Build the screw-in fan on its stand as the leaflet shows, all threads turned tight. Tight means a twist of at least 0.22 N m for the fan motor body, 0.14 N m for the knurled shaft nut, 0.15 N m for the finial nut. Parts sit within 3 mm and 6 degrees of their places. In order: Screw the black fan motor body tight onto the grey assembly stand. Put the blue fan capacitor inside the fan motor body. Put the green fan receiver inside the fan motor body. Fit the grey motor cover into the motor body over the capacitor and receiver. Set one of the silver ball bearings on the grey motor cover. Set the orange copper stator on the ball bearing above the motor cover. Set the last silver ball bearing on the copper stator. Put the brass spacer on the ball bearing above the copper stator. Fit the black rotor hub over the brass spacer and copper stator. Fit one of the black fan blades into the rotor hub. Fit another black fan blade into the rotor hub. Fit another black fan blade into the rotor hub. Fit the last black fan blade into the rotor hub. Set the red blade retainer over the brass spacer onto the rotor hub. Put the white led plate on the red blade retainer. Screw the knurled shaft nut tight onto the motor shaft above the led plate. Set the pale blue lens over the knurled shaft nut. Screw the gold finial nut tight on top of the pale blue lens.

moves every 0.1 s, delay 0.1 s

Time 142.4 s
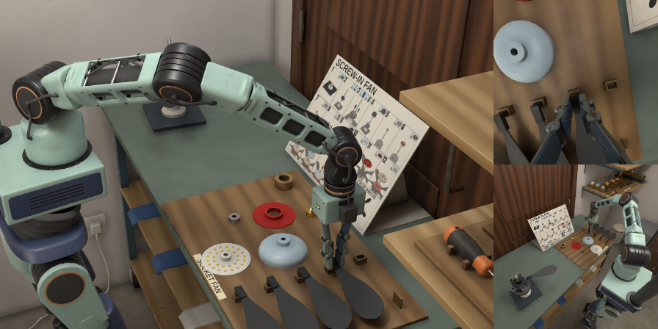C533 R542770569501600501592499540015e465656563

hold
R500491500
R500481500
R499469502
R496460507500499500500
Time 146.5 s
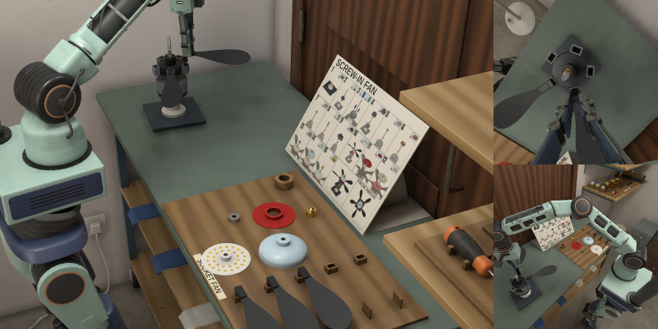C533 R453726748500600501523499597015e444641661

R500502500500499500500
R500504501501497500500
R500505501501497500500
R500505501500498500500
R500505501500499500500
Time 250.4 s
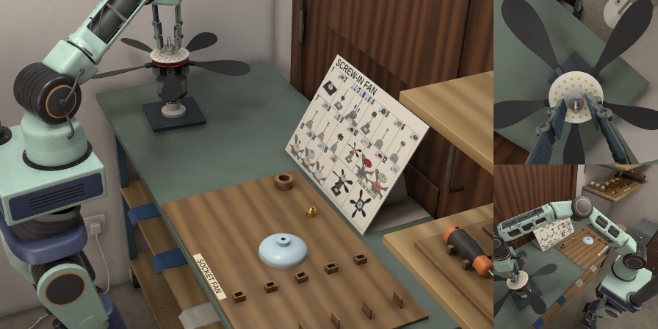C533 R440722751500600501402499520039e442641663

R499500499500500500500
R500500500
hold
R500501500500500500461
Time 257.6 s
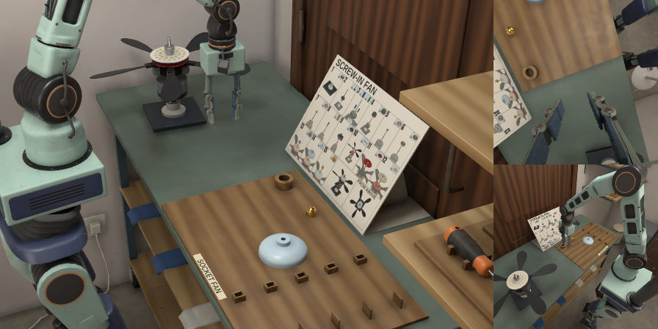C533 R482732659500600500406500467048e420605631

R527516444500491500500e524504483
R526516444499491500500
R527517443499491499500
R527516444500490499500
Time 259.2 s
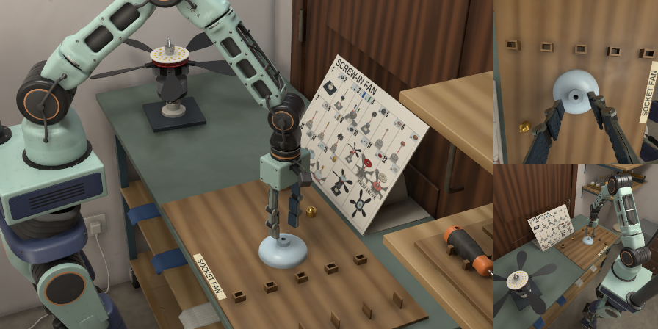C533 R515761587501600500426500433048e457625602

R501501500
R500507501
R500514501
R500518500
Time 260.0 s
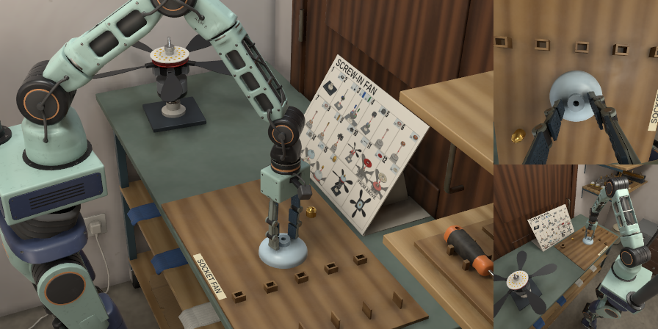C533 R515769587500600500426500433048e461630601

hold
R500500500500500500460
R500500500500500500460
R500500500500500500460
R500500500500500500463
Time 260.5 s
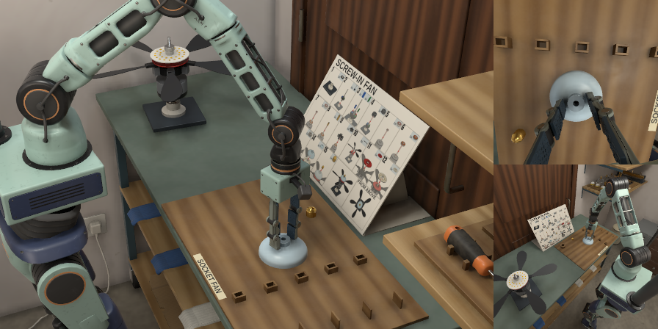C533 R515769587500600500426500433037e461630601

hold
hold
hold
hold
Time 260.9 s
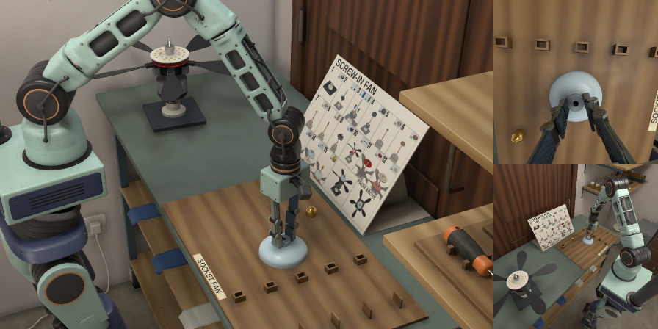C533 R515769587500600500426500433029e461630601

R500492500
R499482502500499500500
R495469510500497500500
R490462520500495500500
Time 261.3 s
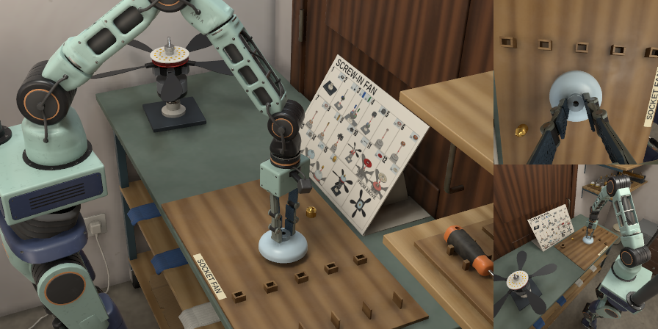C533 R515763588501600500427501432029e459627602

R483466536500492500500
R477475549500489501500
R474479555500487501500
R474481555500486501500
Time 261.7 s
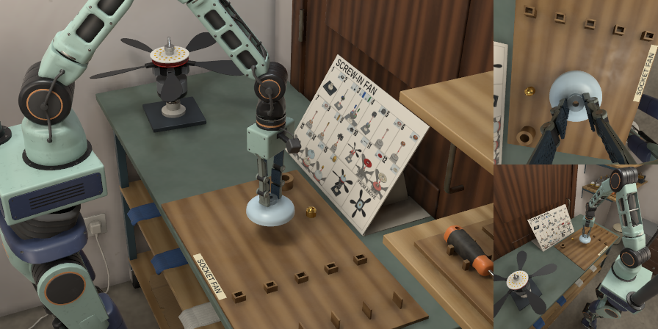C533 R507749606501600500437501422029e447616609

R474481555500486501500
R475481555500487501500
R474480556501487500500
R473480556501486500500
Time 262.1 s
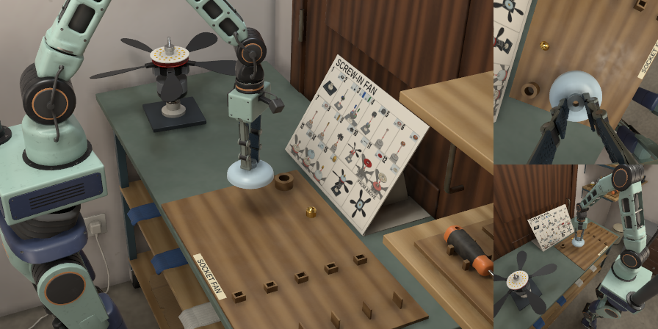C533 R495741631501600500454500411029e435609618

R474480555500486501500
R474480556500486501500
R475480556500487501500
R475480555501487500500e488497507
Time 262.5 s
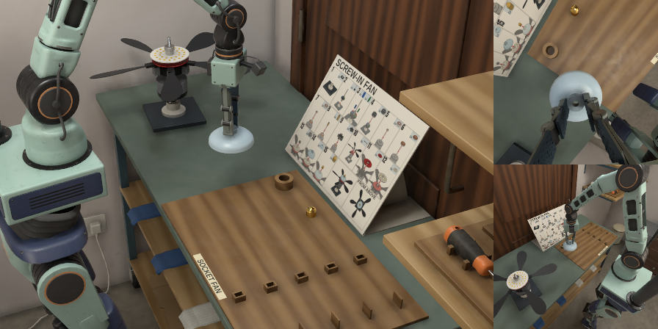C533 R484732655501600500474500403029e425605623

R475480555501486500500
R474480556501486501500
R473481557500487501500
R475481556500487500500
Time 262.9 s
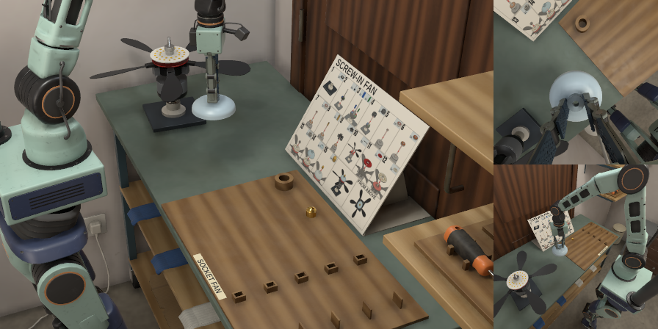C533 R472723680500600500495500400029e420604627

R475480556501486500500
R474480555501486500500
R474480556501486500500
R474480557500486501500
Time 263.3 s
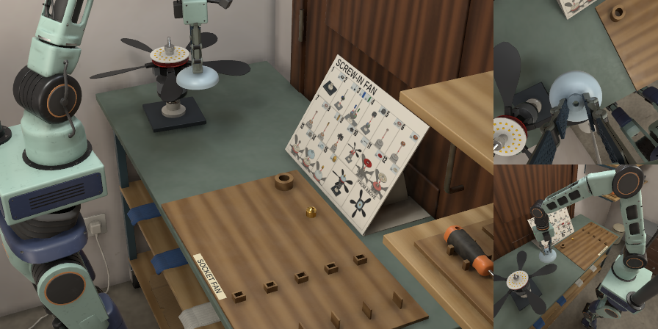C533 R461714705500600500516500401029e419606635

R475481555500487501500
R475481555501487500500
R474480556501487500500
R474481556501487500500
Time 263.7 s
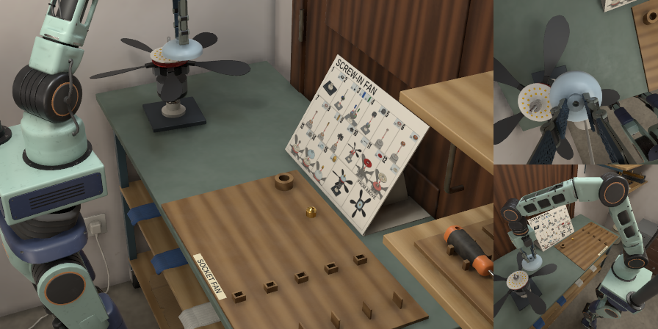C533 R450705729500600500535500407029e419612648

R477488552501487500500
R480498543501489500500
R488511526501494500500
R497522509
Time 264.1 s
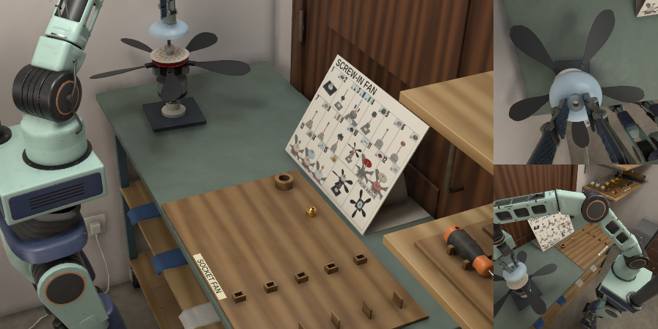C533 R440702750499600500551500414029e419624664

R501522500501500500500
R501518499
R500511500
hold
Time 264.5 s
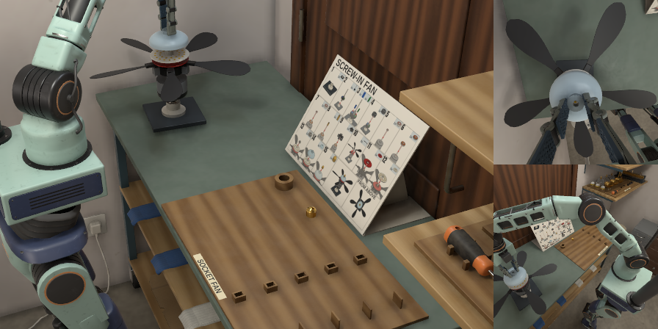C533 R440711751500600500552500414029e419627666

hold
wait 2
R500501500
R500503500
R500505500
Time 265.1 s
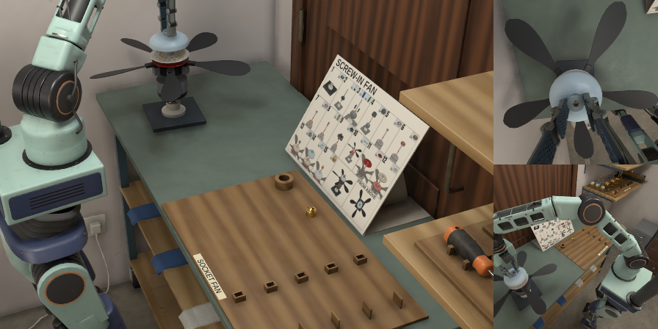C533 R440711751500600500551501414029e419627666

R500505500
R500505500
R500506500
R500506500
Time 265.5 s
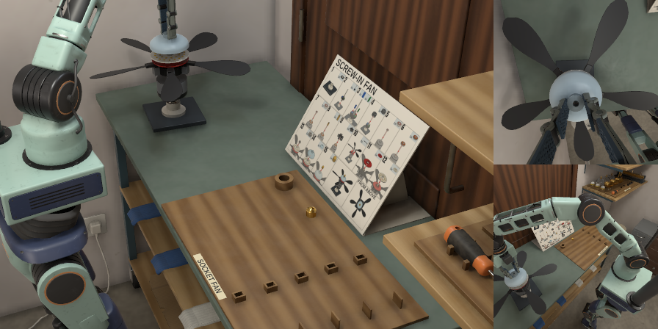C533 R440713751500600500551501414029e419627666

R500505500
R500505500
R500505500
R500506500
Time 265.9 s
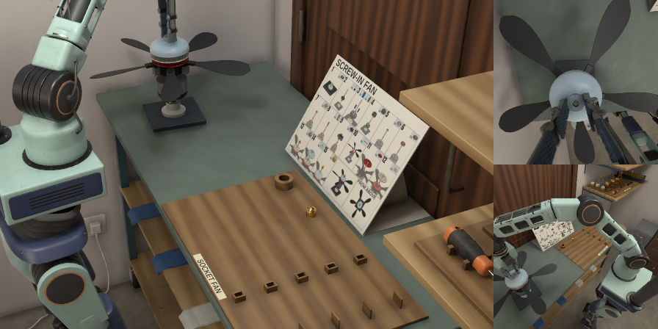C533 R440716751500600500551501414029e419628667

R500505500
R500505500
R500504500
R500504500
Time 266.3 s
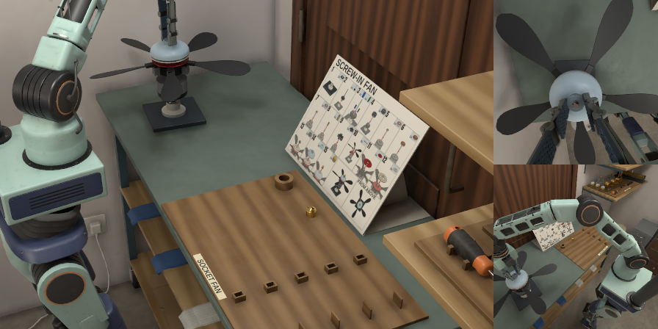C533 R440718751500600500551501414029e420628667

hold
hold
R500501500500500500515
hold
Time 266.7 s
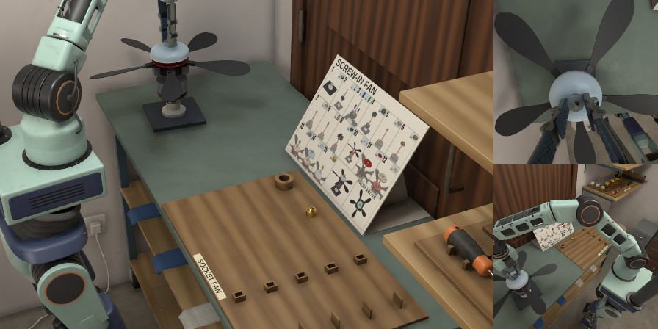C533 R440719751500600501551501414029e420628667

hold
hold
R500498500
R500492500
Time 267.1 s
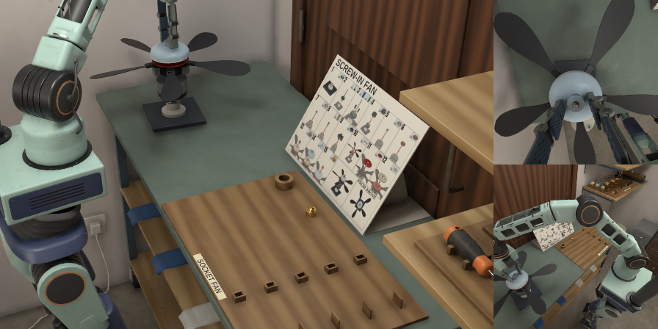C533 R440720751500600501551501414044e420628667

R501484498
R506475491500498500500
R513473482500496501500
R523489468499494501500
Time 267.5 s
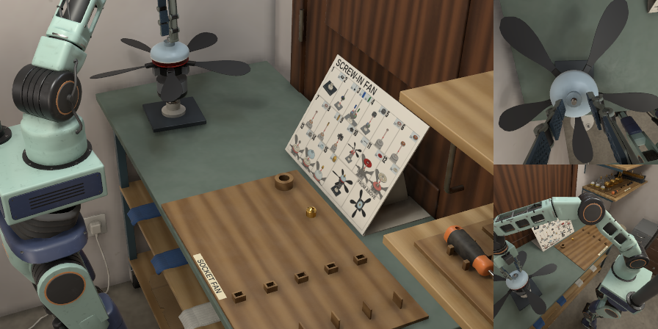C533 R441713749500600501552501415044e420626665

R532508457499492500500
R536518453500491500500
R536519451500491500500e516486470
R535519452499491500500
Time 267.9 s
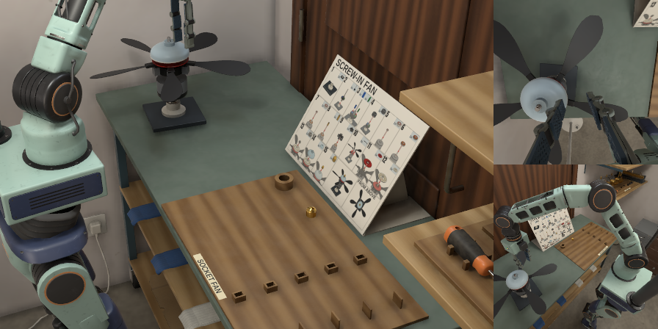C533 R453713732499600501562501421044e424618653

R535519453499490500500
R535519453500490500500
R535519452500491500500
R535518452499491500500
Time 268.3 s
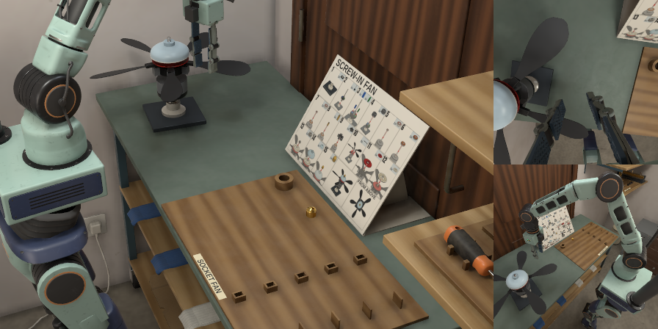C533 R469722711499600501573501431044e430614641

R535519453499491500500
R535519453500491500500
R535519451500491499500
R535519452500491499500
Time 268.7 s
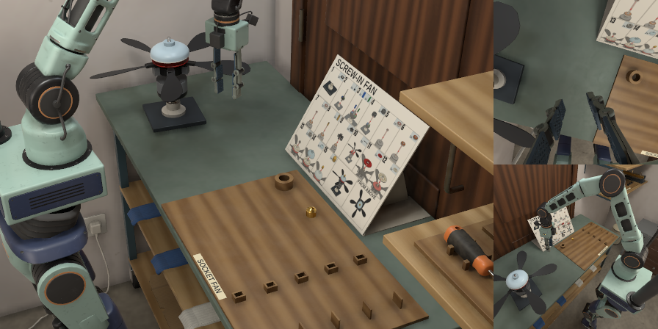C533 R485730690499600501582501442044e437614632

R535519453499491500500
R535519453499490500500
R535519453500490500500
R536519452500491499500
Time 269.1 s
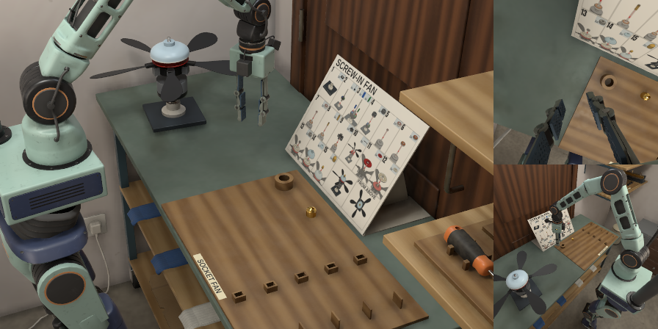C533 R500739669500600500589501455044e445616624

R535519452500491499500e522515475
R535518453500491499500
R535518452500491500500
R535518454500491500500
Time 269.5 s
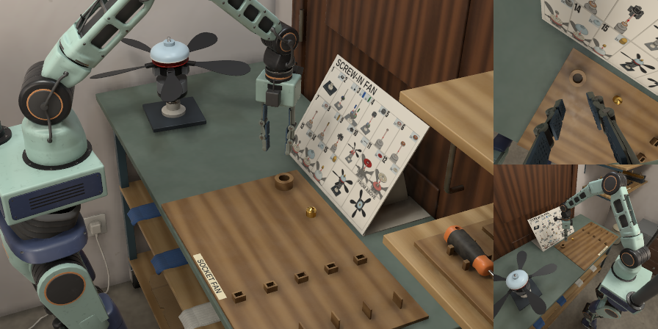C533 R516747647500600501595500468044e455623613

R534520455500491499500
R529523460500492499500
R524526467500494499500
R513523483500497499500
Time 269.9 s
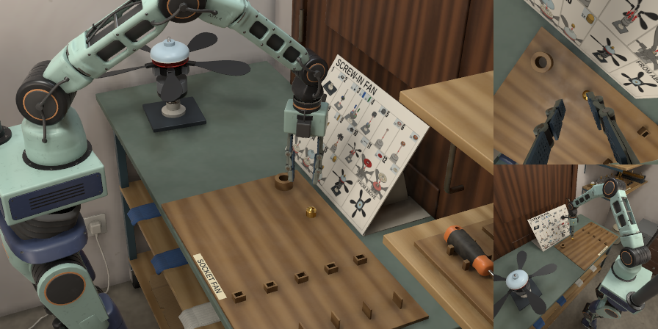C533 R530756627500600501598500481044e464633602

R504518495499499499500
R500509501
hold
hold
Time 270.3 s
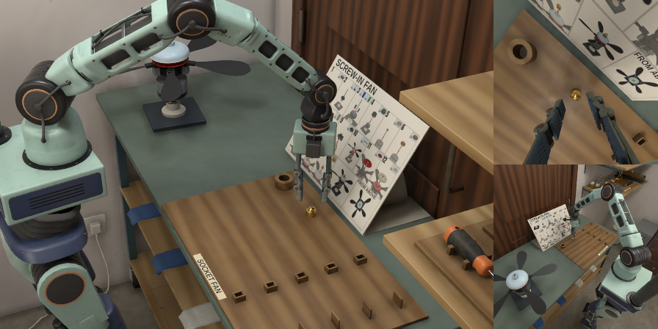C533 R534764623500600501599500484044e468639600

R500500500
R500501500
R500506500
R500512500
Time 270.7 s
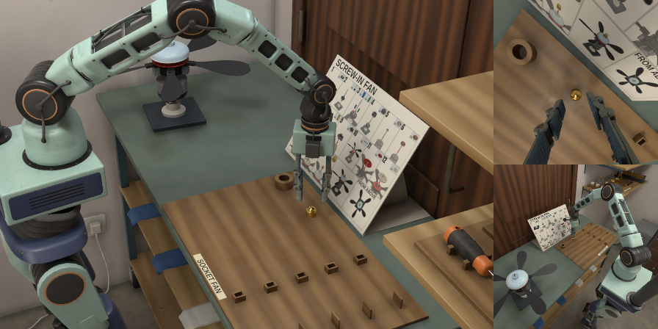C533 R533764623501600500599499484044e468639601

R500517500
R500520500
R500518500
R500514500
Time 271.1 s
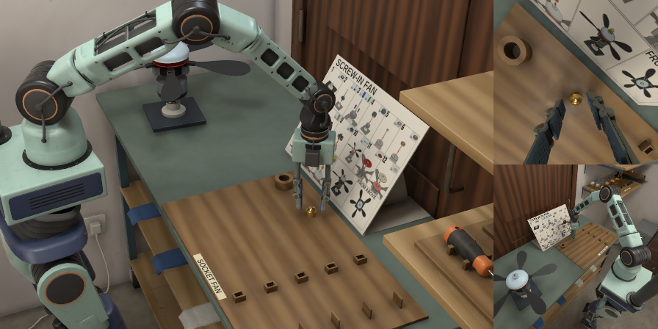C533 R533771623500600500599500484044e470643601

R500507500
R500502500
hold
hold
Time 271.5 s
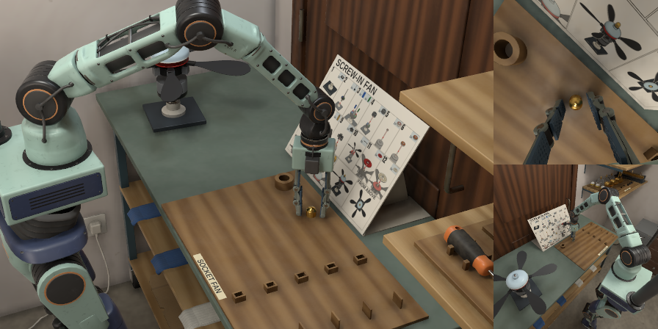C533 R533775623501600500599499484044e471646601

R500500500500500500460
R500500500500500500460
R500500500500500500460
R500500501500500500461
hold
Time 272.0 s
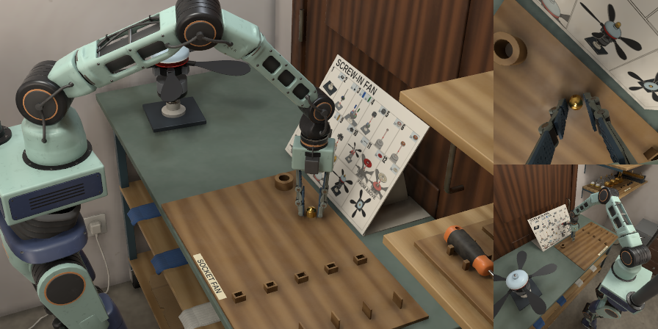C533 R533775623501600500599499484027e471646602

R500500500
hold
hold
hold
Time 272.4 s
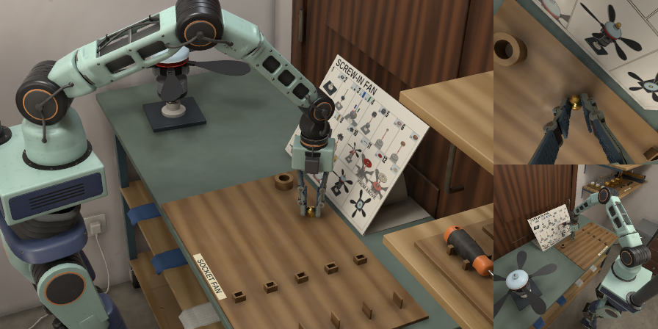C533 R533775623501600500599499484022e471646602

hold
R500492500
R498483503500498500500
R489476515500490500500
R478475528500480501500
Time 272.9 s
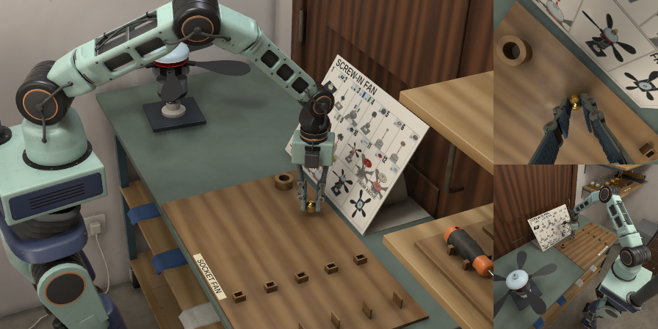C533 R533770624501600501599499487022e470643601

R471474539500472501500
R467475545500468501500
R465476547500467500500
R464476548500467500500
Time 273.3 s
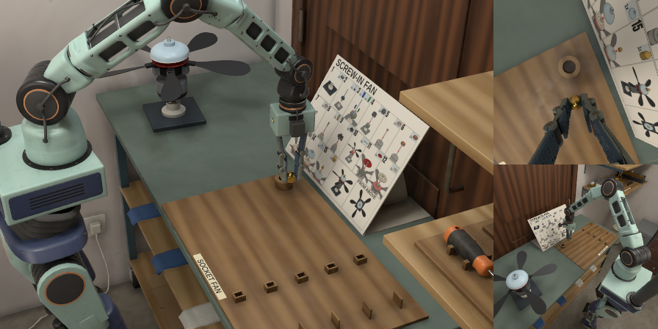C533 R520759642501600501596499530022e463633606

R465476547500467501500
R466476547500467501500
R466477547500467501500
R465477547500467501500e492493510
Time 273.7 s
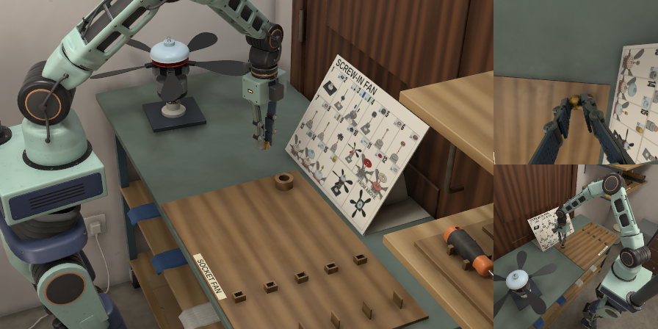C533 R504748664501600501568499573022e456625612

R465476547500467501500
R465475547500467500500
R466476547500468500500
R465476548500467501500
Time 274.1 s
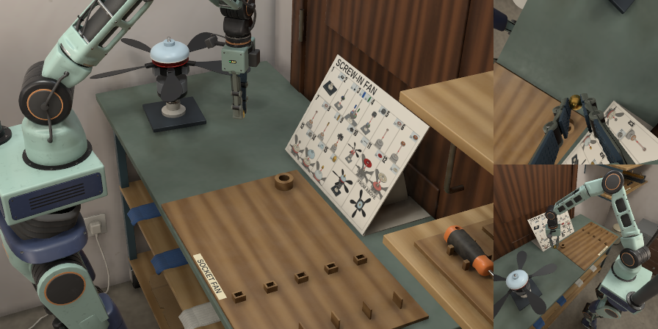C533 R488737684501600500524500597022e452621617

R465476548500467501500
R465476548501467501500
R466477547501467501500
R465476548500466500500
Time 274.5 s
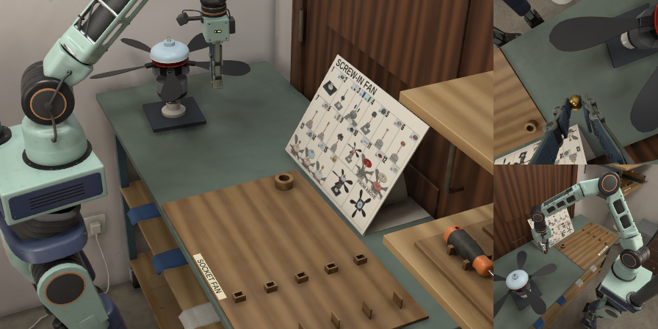C533 R473726706500600501473499596022e450622626

R465476548500468500500
R464476549501467500500
R466476548501467500500
R465475548501467500500
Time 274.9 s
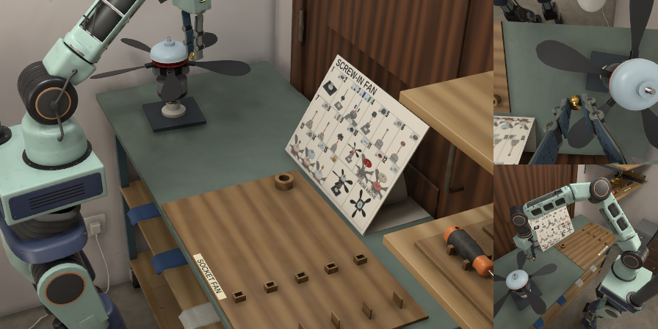C533 R457716727500600501430500571022e448626639

R465476547500467501500
R468480543500469500500
R475491534501476500500
R483502522501485500500
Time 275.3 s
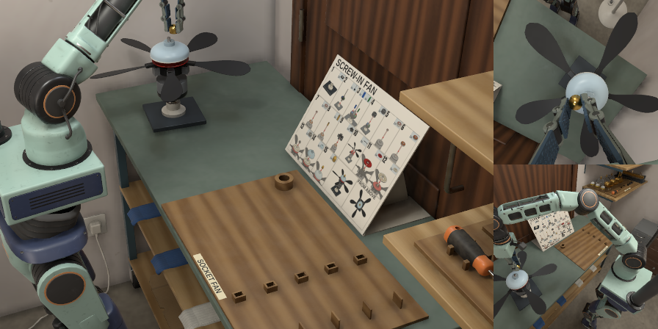C533 R443706747499600500405499530022e442634657

R493511511501493500500
R499515503e506508502
R501510500e506505499
hold
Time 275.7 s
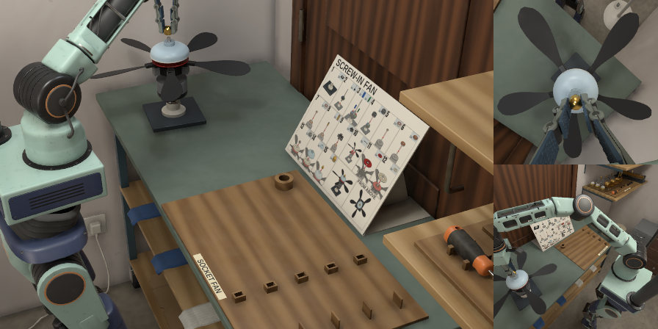C533 R440711751499600501402499521022e441639662

R499499500
R499500500500499500500
R500500500
hold
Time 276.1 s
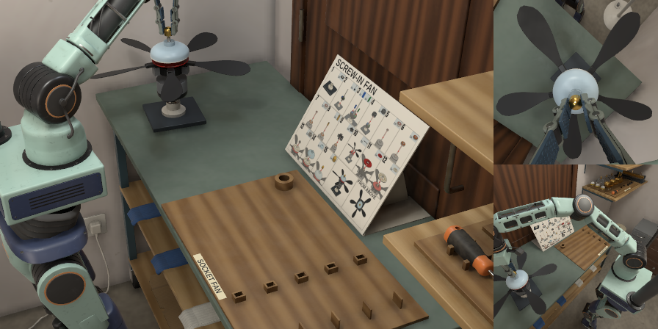C533 R440711751499600501402499520022e441639662

hold
R500502500
R500504500
R500505500
R500505500
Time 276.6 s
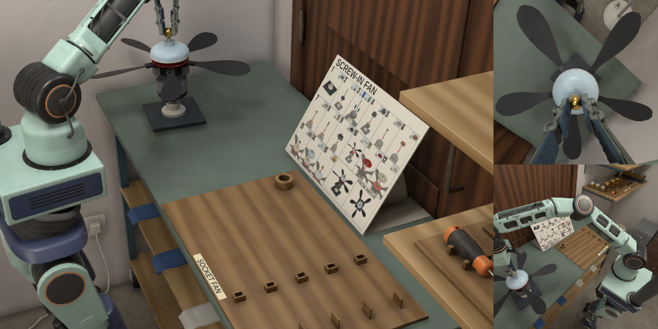C533 R440712751499600501402499520022e441639662

R500506500
R500506500
R500505500
R500505500
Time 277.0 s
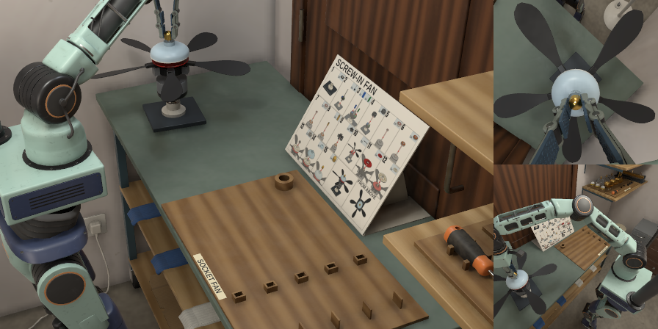C533 R440714751499600501402499520022e442640662

hold
R500500500
hold
hold
